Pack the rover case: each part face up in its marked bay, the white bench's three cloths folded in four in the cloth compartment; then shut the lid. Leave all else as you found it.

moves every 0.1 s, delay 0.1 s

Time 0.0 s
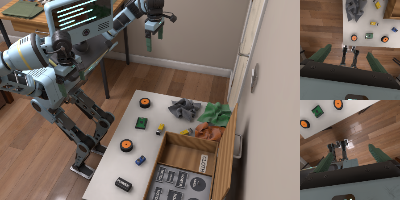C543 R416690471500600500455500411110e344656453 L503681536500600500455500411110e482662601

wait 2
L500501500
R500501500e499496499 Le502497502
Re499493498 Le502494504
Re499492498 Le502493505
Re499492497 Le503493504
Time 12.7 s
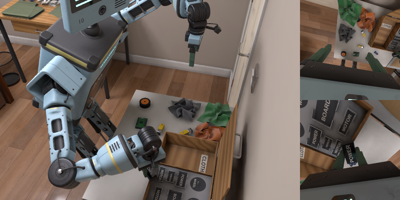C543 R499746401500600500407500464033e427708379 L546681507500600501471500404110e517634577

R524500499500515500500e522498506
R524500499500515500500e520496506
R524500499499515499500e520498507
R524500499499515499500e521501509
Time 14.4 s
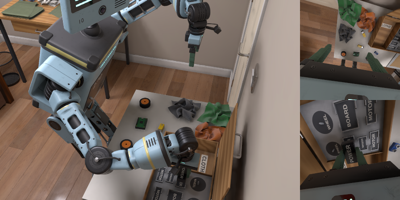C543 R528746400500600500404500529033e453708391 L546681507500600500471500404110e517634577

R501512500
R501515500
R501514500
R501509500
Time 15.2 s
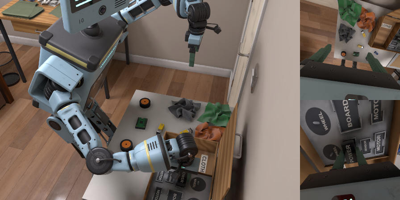C543 R529754400500600500404500529033e453710392 L546681507500600500471500404110e517634577

R498501501
R497501501
R498501501
hold
hold
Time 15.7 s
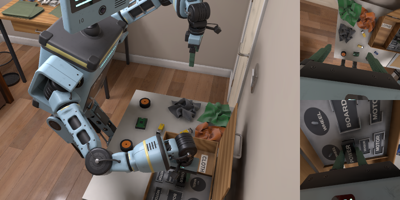C543 R528754401500600500404500529033e452711392 L546681507500600500471500404110e517634577

hold
R499500500
hold
R499501500
R500503500
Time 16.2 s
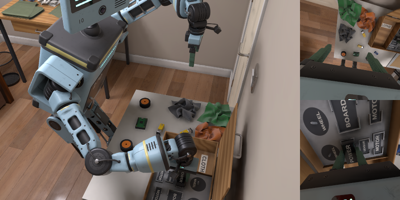C543 R528754401500600500404500529033e452711392 L546681507500600500471500404110e517634577

R500503500
R500503500
R500503500
R500503500
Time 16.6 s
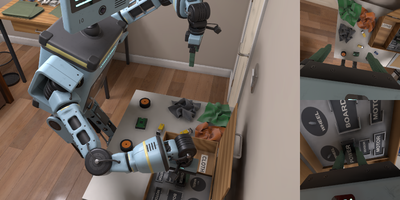C543 R528756401500600500404500529033e452712392 L546681507500600500471500404110e517634577

R500503500
R500503500
R500500500
hold
hold
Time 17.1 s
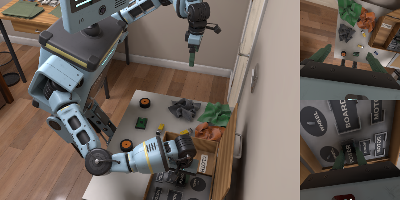C543 R528757401500600500404500529033e452712392 L546681507500600500471500404110e517634577

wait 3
R500500500500500500510
R500500500500500500508
hold
hold
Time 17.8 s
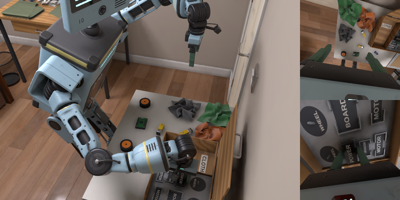C543 R528757401500600500404500529041e452712392 L546681507500600500471500404110e517634577

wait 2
R500495500
R500490500
R500482501
R499476502500499501540
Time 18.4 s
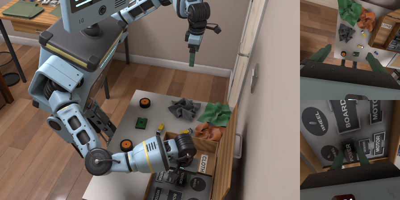C543 R528753401500600500404500529041e452711392 L546681507500600500471500404110e517634577

R495477504500497501540
R491482507500493500540e495490491
R485490511500489500527e489490488
R481496514500486500500e487496489
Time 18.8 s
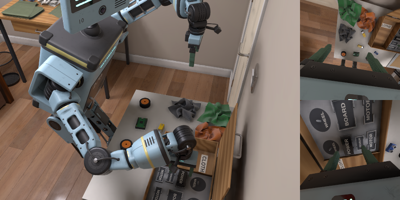C543 R525744403500600500402500521082e450706388 L546681507499600500471500404110e517634577

R480500516501484500500e486500491
R479501517501484501500e487497491
R479500517500484500500e487492490
R479501516500484500500e488495492
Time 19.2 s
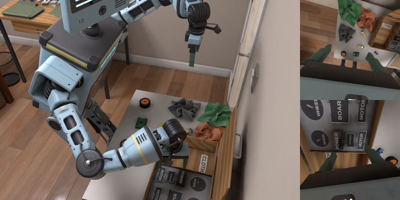C543 R516744410500600500400500498088e444705384 L546681507500600500471500404110e517634577

R479500516501484501500
R479501516501484501500
R479501517500484500500
R480500517500484500500
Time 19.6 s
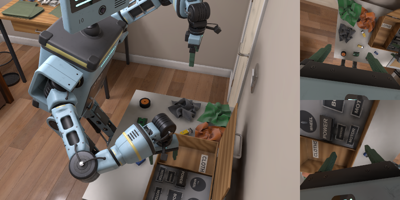C543 R507744418500600500404500473088e439705382 L546681507500600500471500404110e517634577

R479500516501484501500
R479501516501484501500
R480500516500484500500
R480500517500484500500
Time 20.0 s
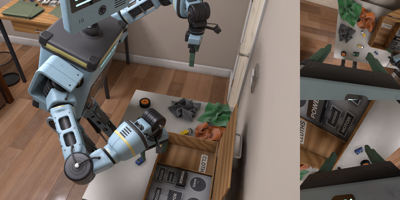C543 R498745425500600500413500450088e436705381 L546681507500600500471500404110e517634577

R479501517500485500500
R479502518500485501500
R479504519500484501500
R479506521501484500500
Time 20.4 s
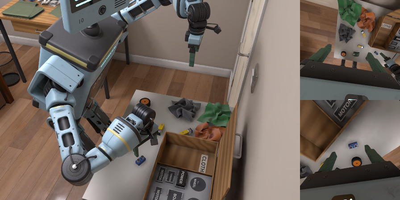C543 R489745433500600500428499431088e434706381 L546681507500600500471500404110e517634577

R479507522501484500500
R479507523500484500500e503504503
R479508524500484500500
R480508523500484500500
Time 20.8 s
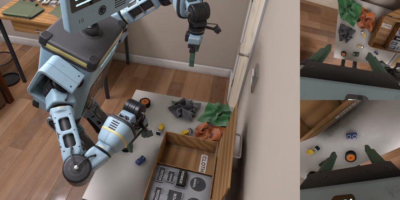C543 R479748443500600500447500415088e435709382 L546681507500600500471500404110e517634577

R479509522501485501500
R480510520501487501500
R483513517500490500500
R487514513500494500500
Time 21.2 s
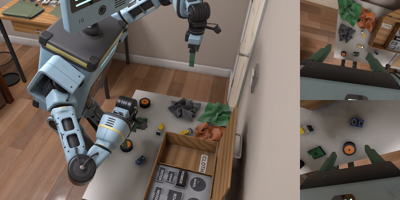C543 R471753452500600500467500406088e436714385 L546681507500600500471500404110e517634577

R492512508
R496509503500499500500
R498505501
hold
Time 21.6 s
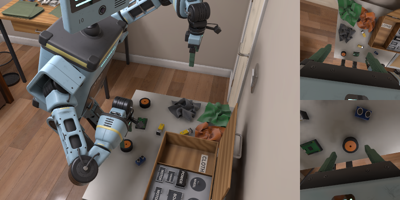C543 R467758455499600500471500404088e436717386 L546681507500600500471500404110e517634577

hold
R500505500500500500490
R499512499
R499519499
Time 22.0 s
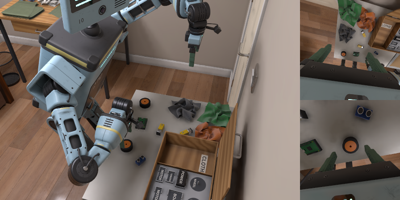C543 R467759455499600500471500404078e434717386 L546681507500600500471500404110e517634577

R499523499
R499522499500500499500
R499518500
R500513500
